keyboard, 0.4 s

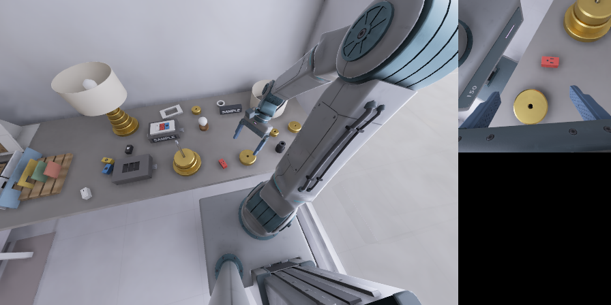R 69 532 366, -39 84 -37, -69 0 73, 104. Base. Head -12 59. Camera 657, 0 85 52, 100 0 0

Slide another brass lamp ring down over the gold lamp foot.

> d19 f29 w1 i1 q1 l1
